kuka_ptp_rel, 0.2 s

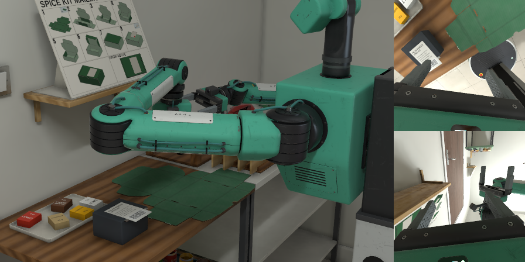R joints 58 57 -62 115 -42 24 -71, 568 -94 1117, 27 96 -6, -95 26 -15, 100. L joints 93 38 -81 117 96 -99 34, 489 129 1077, 3 1 -100, -71 -70 -3, 110. Torso joints 647. Base. Camera -468 1474 1652, 51 -80 -31, -84 -54 1

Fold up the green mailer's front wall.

R: PTP_REL {A1 -0.91, A2 -1.20, A3 -3.56, A4 0.41, A5 4.15, A6 -16.97, A7 9.67}
L: PTP_REL {A1 -1.59, A2 0.55, A3 -0.45, A4 2.31, A5 -2.07, A6 1.16, A7 -6.24}
